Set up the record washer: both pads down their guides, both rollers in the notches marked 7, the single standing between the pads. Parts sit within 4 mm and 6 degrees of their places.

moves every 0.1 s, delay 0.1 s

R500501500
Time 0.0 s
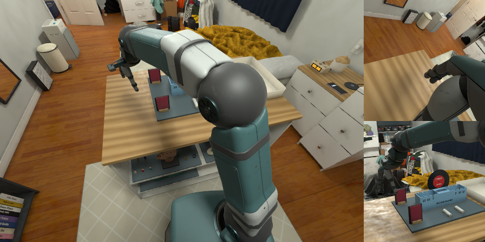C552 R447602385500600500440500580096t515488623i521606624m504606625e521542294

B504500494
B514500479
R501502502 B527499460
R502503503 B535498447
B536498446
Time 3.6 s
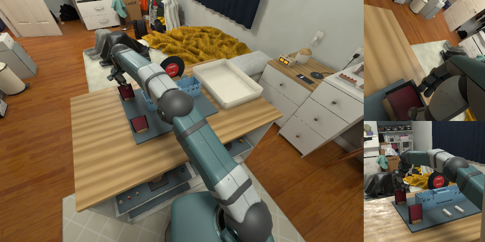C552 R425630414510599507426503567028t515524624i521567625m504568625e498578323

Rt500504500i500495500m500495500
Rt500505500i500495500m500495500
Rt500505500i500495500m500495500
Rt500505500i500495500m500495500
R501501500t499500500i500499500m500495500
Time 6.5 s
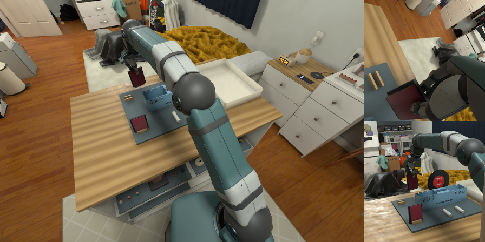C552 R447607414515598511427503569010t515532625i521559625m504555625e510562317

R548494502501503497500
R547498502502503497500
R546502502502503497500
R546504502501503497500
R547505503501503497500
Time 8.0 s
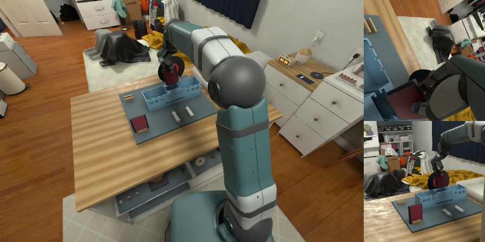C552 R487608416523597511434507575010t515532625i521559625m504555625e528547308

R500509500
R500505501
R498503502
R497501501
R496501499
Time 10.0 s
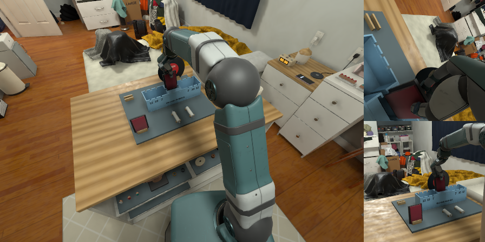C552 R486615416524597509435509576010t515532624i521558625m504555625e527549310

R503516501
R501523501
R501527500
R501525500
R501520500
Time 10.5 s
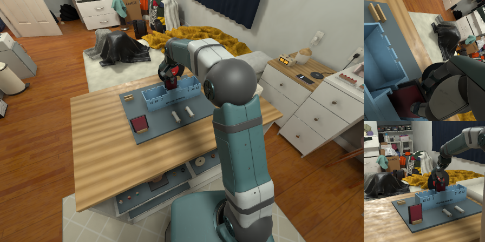C552 R487625417524597509435509575010t515532624i521558625m504555625e526550312

R500512500
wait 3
R501502500t501506499i500496499m500499500
Rt500501500i500501500m500501500
R501503500t500498500i500502500m500502500
Rt500496500i500505500m500504500
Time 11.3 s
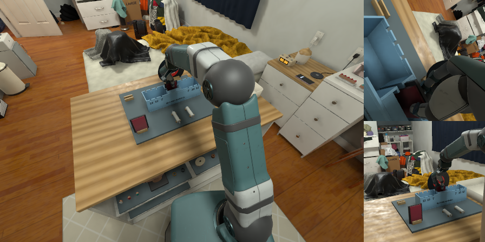C552 R487629417524597509435509575012t515529625i521558625m504555625e526551313

Rt500492499i500510500m500513500
R500502501t500492499i500513501
Rt500498500i501513501m500509500
Ri501511501
Ri501509501
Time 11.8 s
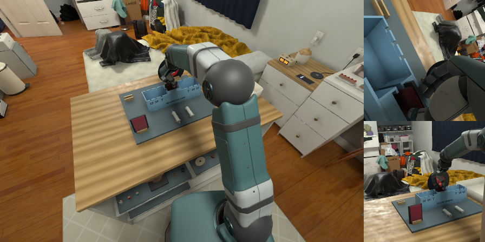C552 R487629417524597509435509575030t515523624i521568624m504568625e526551314

Rt500498500i501510501m500504500
R499491498500498499500t500493500i501514501m500508500
R498475496499496497500i501514501
R494469489498489493500i500503500
R489475481497479488500i499495500
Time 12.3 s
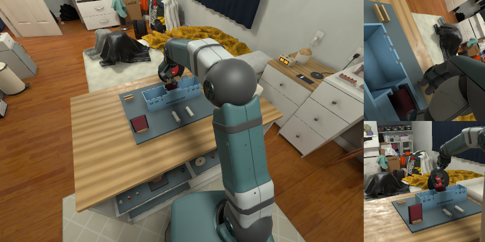C552 R486620415528595511429513570047t515518624i522583625m504576625e526549311

R485482475497473485500i499493500
R483487473496470484500
R484490472495469484500
R484492472495469485500
R485494472496468486500
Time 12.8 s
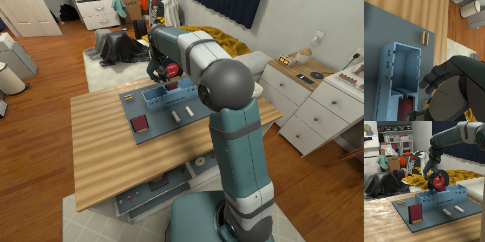C552 R478612401545586525411540522044t515517624i521577625m504576625e522548306

R485496472496467487500
R486498473495467487500
R486500473494467487500
R487501473494466488500
R487502474494465489500
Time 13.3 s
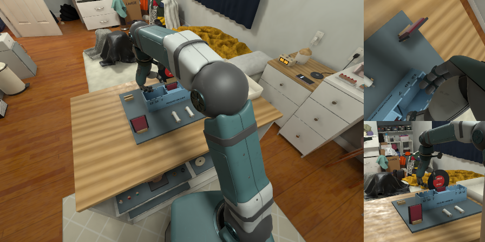C552 R471610387541578547428559464044t515517624i521577625m504576625e518547302

R488503474493466490500
R488504474493466491500
R489504475492465492500
R489503476492465492500
R489504476491465493500
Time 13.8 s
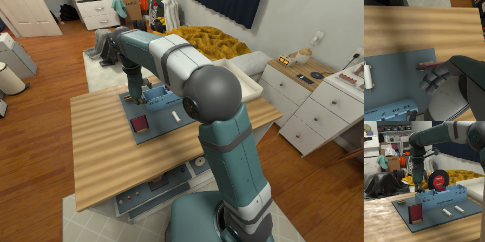C552 R464611374519580557476560423044t515517624i521577625m504576625e514547299

R489505476490466494500
R490506479490467495500
R490508481490469496500
R492512484490471496500
R493516486490473497500
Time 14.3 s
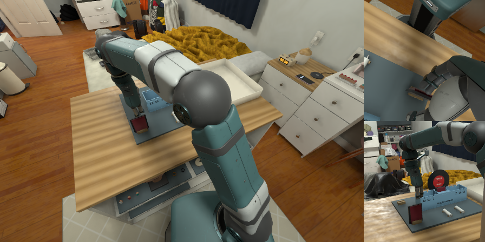C552 R457615362495589545531544416044t515517624i521577625m504576625e510548299

R494518488490475498500
R495520489490476498500
R497515493492484499500
R499507498
R500502500499499500500
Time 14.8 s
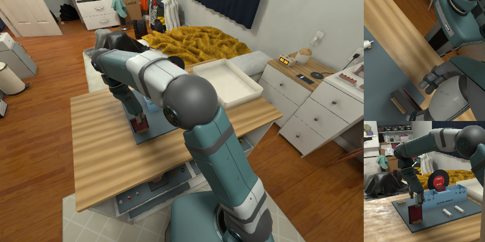C552 R454623356485595528559531426044t515517624i521577625m504576625e506551300

hold
Rt500502500i500497500m500498500
R500506501t500505500i500495500m500495500
R500514501i500495500
R500518501t500504500i500495500m500495500
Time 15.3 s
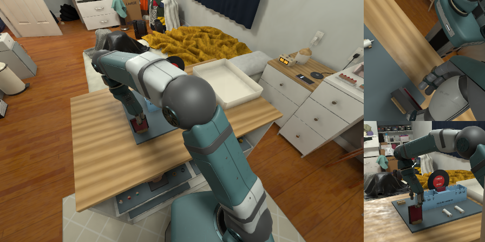C552 R454625357485595528560531426037t515520624i521572625m504572625e506552301

R500517501t500504500i500495500m500495500
R500516501t500504500i500495500m500495500
R500515500t500504500i500495500m500495500
R500511500t500504500i500495500m500495500
Rt500504500i500495500m500495500
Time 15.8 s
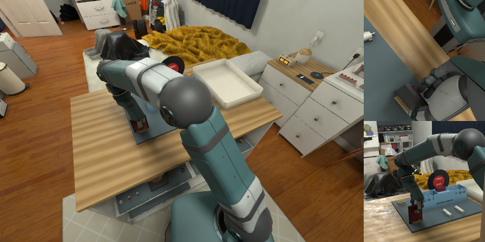C552 R454633357485595528560531426026t515525624i521566626m504566625e505553302

Rt500504500i500494500m500495500
Rt500505500i500494500m500495500
Rt500505500i500494500m500495500
Rt499500500i500499500m500495500
Rt500499500m500495500
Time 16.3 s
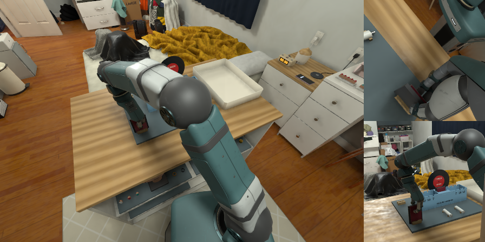C552 R454633357485595528560531426014t515529625i521560626m504558625e504553302

Rm500495500
Rt500504499i500497499m500500499
Rt500509498i500494498m500500499
Rt501514496i500492497m500498498
Rt501514496i500490497m501496498
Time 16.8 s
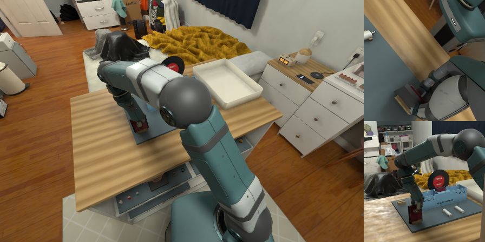C552 R454633357485595527560531426012t515530624i521559626m504556625e504553302

hold
Ri499490497
R500501500t500512497
R500491500
R500477500
R501469501503505501500
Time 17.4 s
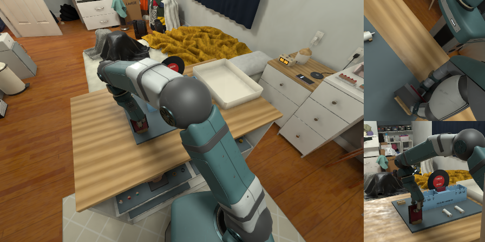C552 R454630357485595527560531426011t516531624i521559626m505556625e505553302

R502467503506512500500
R504471504508519500500
R504477507509524500500
R506482509510527501500
R507486511510529502500
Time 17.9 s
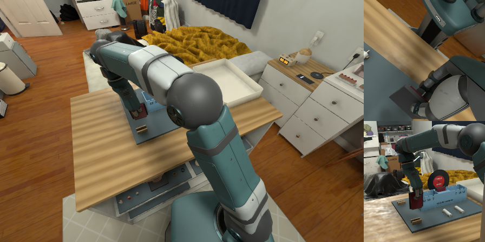C552 R456615360494591541539540417010t515532624i521557626m505556625e508549299

R508489513510531502500
R508491515509533502500
R509492516509534503500
R510493517509534504500
R510493518508535505500t502511497m500495498
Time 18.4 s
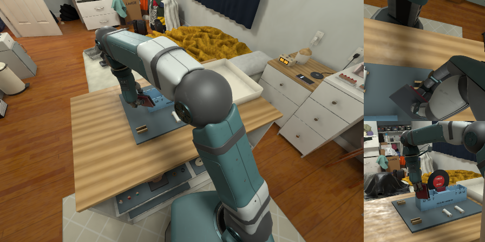C552 R461608368519583553486555418010t515532624i521557626m505556625e512548299

R509494518507535505500
R510494518507534506500
R511495519506534506500
R511495520505534507500
R511497520505533507500
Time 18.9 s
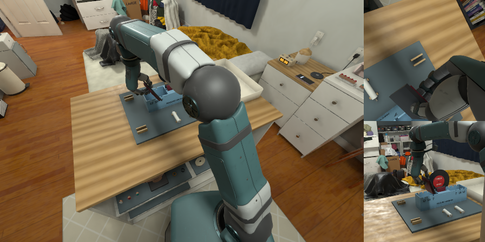C552 R467604378543580542436560452010t515532624i521557626m504556625e515547302

R512497520505533508500
R513497520505532508500
R513498521504531509500
R514499521504532509500
R515501522503531510500
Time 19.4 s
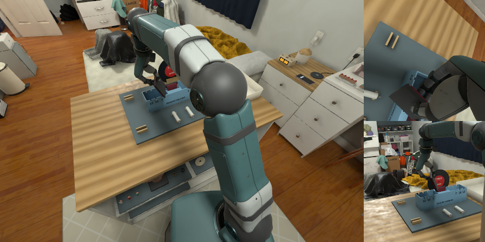C552 R474603388551584519414551505010t515532624i521557626m504556625e519547305

R515502522503530510500
R516503523503530510500
R517503523503529511500
R517504523503528511500
R517505522503527511500
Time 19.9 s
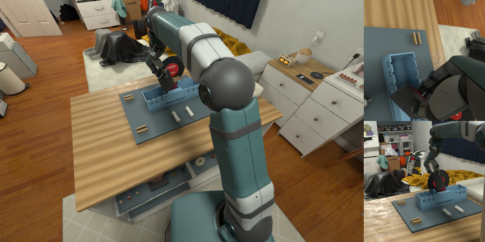C552 R481603399539592497424534555010t515532624i521557626m504556625e524548308

R518508523503524510500
R518510524502520508500
R514509518501513505500
R507505508501505502500
hold
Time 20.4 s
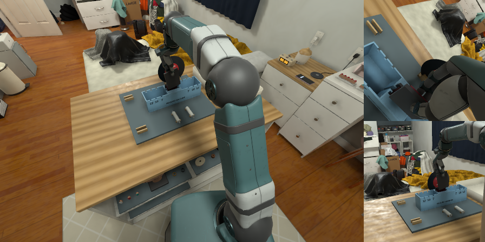C552 R489607410521597488448521583010t515532624i521557626m504556625e527549311

Rt503511497
R500501500500500500500
R500504502500501500500
R499508505500502501500
R499510506
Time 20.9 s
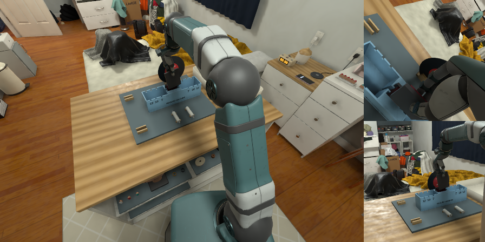C552 R489608412520597489449520584010t516531624i521557626m504556625e527550312

R499510503
R500507499
R501503497
R500501497
R497501497
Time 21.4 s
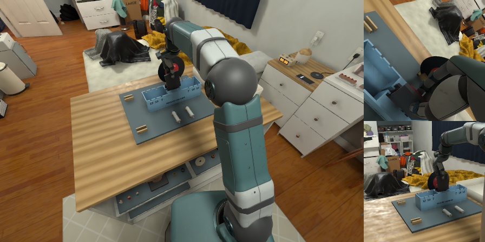C552 R489611412519598489450520584010t516531624i521557626m504556625e527550312

R495502498
R496501498
R498503499500500500500
R499505499
R500507500
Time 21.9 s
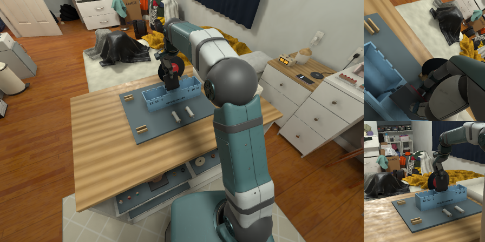C552 R487612411519598489449520584010t516531624i521557626m504556625e527550312

R500506501
R501505501
hold
hold
R502502501
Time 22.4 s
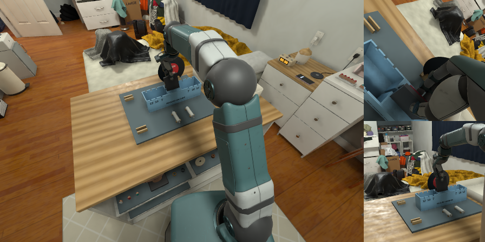C552 R487614412519598489449520584010t516531624i521557626m504556625e526550312

R504504502
R505506503500499499500t501511497
R505507503
R504511502
R503515501
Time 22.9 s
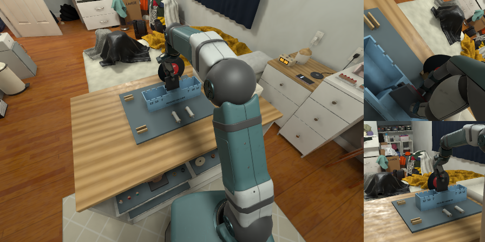C552 R489616413520597489449520584010t516531624i521557625m504556625e527551314

R502516501
R501515501
R501510500
R501506500
hold
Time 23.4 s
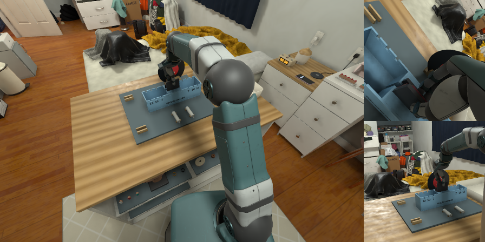C552 R489623413520597489449520584010t515531624i521557625m504556625e527552314

hold
hold
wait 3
R502500500
hold
R501501500
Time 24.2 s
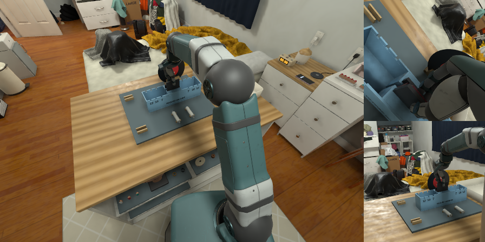C552 R490623413520597489449520584010t515531624i521557625m504556625e527552314

hold
Rt501508498i500494498m500497499
R501502500t500503499i500498499m500499499
R501503500t500499500i500501500m500501500
R501503500t500497500i500503500m500503500
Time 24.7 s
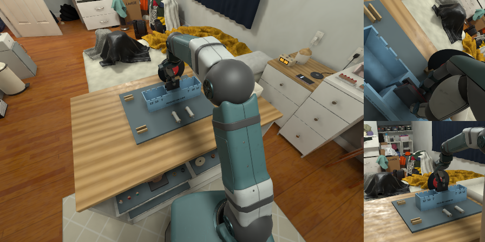C552 R490624413520597489449520584011t515531624i521557625m504556625e527552315

Rt500495500i500505500m500505500
Rt500493500i500510500m500510500
Rt500497500i500507500m500508500
Rt500501500
Ri500504500
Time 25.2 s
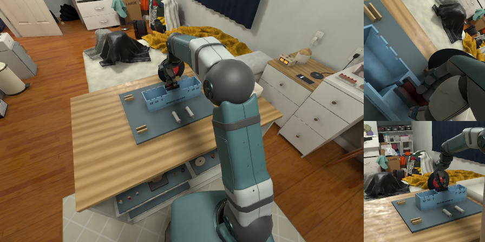C552 R490624413520597489449520584025t515525624i521564625m504566625e527552315

hold
R500499499t500495500i500510501m500506500
R501487493501501501500t500483500i499524500m500517500
R503476484503502502500t500472500i499537498m500528500
R506482466506503504500t500466498i500530498m500528501
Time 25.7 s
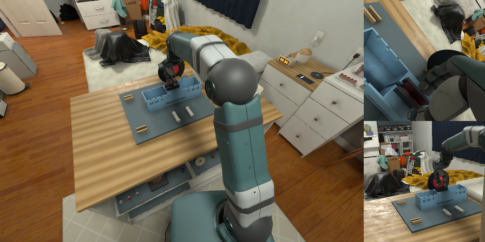C552 R490620411519598490450519584047t515517625i521581626m504577625e527551313

R508500452507505506500i500516500m500524500
R508512446507505507500
R507519449506504506500t500496499i500502500
R506530459504502505500
R504541469502501503500
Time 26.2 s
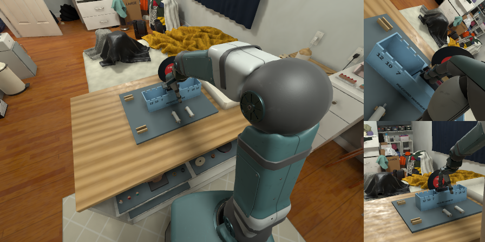C552 R494623387507600502455502589096t515488623i521605624m504606626e535537288

R502547479
R501545486
R501530493500500500500
hold
hold
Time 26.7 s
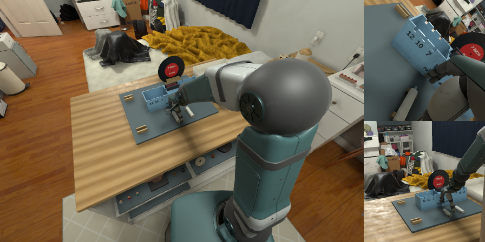C552 R495642378505600503455500589096t515488623i521606624m504606626e535537288

hold
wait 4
Ri499500500m500492500
Ri497500500m500465493
Ri495500500m501444471
Rm502450455
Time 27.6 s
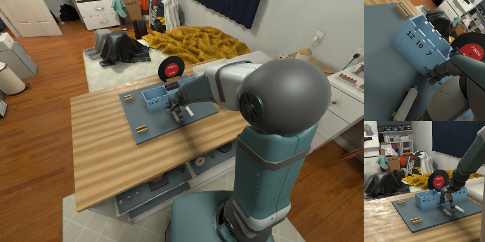C552 R495642378505600503455500589096t515488623i520606624m504594625e535537288

Rm502472461
Rm501492479
Rm500498493
Rm500500494
hold
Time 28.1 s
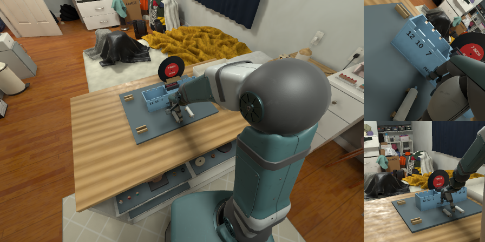C552 R495642378505600503455500589071t515488623i516604624m506543578e535537288

hold
hold
hold
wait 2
R500510500
R500519500
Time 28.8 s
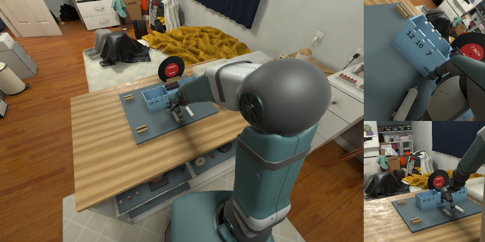C552 R495642378505600503455500589071t515488623i516604624m506544574e535537288

R500522500
R500520500
R500512500
R500505500
hold
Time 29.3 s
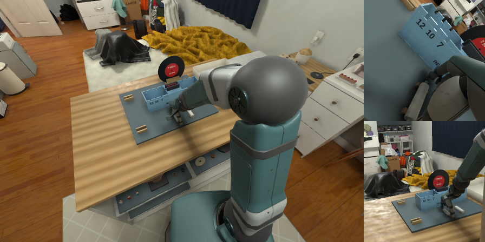C552 R495651378505600503455500589071t515488623i516604624m506544574e533539293

hold
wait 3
R500502500t500511501i499494501
R500503500
R500503500t500509501i500495501
Ri500501500
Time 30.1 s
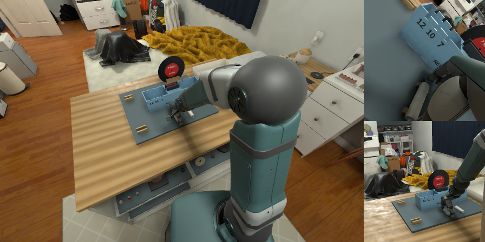C552 R495651378505600503455500589062t515495624i515599626m506544574e532539294

Rt499507502i500497501m500500498
Rt500507502m500500497
Ri500496501m500500497
Rm500500497
R499502500
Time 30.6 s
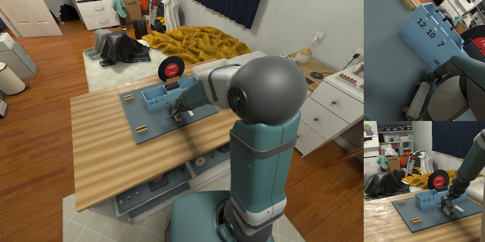C552 R495651378505600503455500589061t515495624i515600626m506544571e532539294

Ri500496501m500500497
R500500500
R500490500m501500497
R498478500500500500500
R494465500500500501500
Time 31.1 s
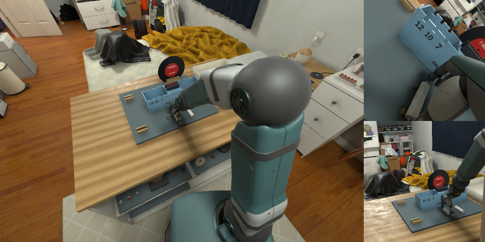C552 R495648378505600503455500589061t515496625i515600625m506544567e533538292

R489458500499500501500
R484457505499500502500
R480462512
R475475524499500502500
R473489535
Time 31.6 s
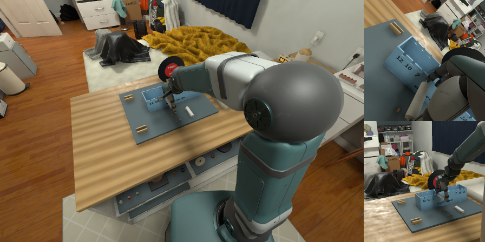C552 R485626384502600501455500589061t515496625i515600625m507544567e534536287

R473501541
R474506541
R478509536501500501500
R482511530
R490508517
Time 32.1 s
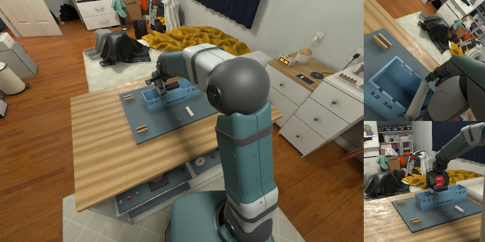C552 R473627402501600500455500589061t515496625i515600625m507544567e526544302

hold
R500501500
hold
R500503500
R501506500t500505500i501494501
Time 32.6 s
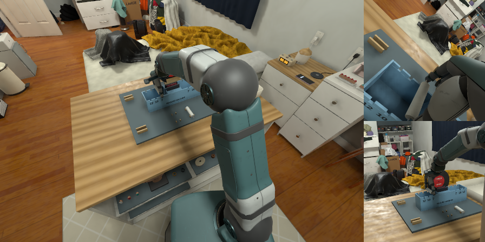C552 R471629405501600501455500589061t515496625i515600625m507544567e524547306

R502509500501499500500
R501510500
R501508500
R500506500500500500500
R500505500
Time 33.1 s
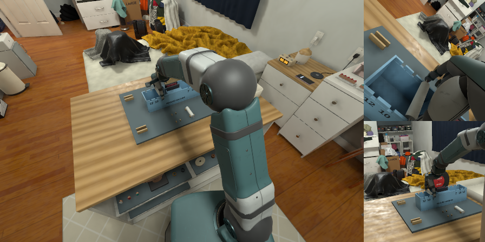C552 R472633405501600502454499589061t515496624i516599625m507544567e524548307

hold
hold
hold
hold
hold
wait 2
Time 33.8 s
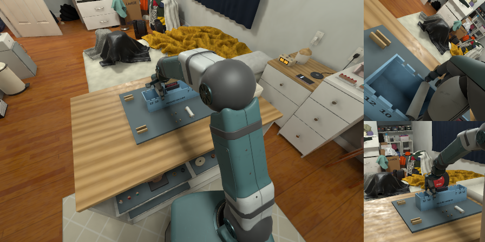C552 R472633405501600502454499589061t515496624i516599625m507544567e524548307

R500502499t500503501i499498501
R500503499t500501500i500499500
Rt500498500i500502500
Rt500495500i501503499
Rt500492499i500507498m500500502
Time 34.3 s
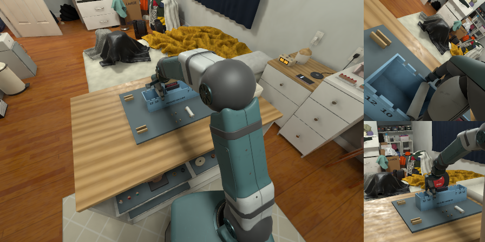C552 R472634405501600502454499589063t515494624i516600626m507544567e523548307

Ri500507498m500500505
Rt500497499i499505498m499500506
Ri500501500m499500505
hold
Ri500499500m500500502
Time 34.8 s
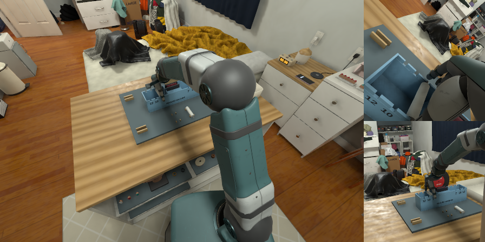C552 R472634405501600502454499589073t515487623i516607623m506544573e523548307

R503491499
R507475497500500499500
R519472490501499498500
R534481484502498496500
R545490480502498495500
